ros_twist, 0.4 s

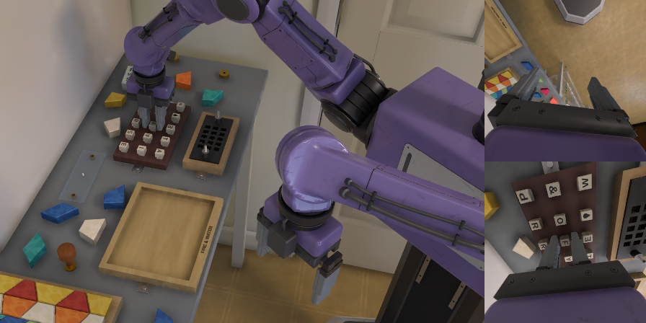R 233 -656 42, 0 0 -100, -57 82 1, 25. L 419 -68 279, 0 0 -100, 0 100 0, 94. Camera 821 213 973, -50 -49 -71, -73 68 5

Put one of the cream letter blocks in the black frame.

right_twist: {linear: {x: 0.000, y: 0.002, z: -0.001}, angular: {x: 0.00, y: 0.00, z: 0.01}}
right_gripper: {position: 0.000}
left_twist: {linear: {x: 0.000, y: 0.000, z: 0.000}, angular: {x: 0.00, y: 0.00, z: 0.00}}
left_gripper: {position: 0.094}
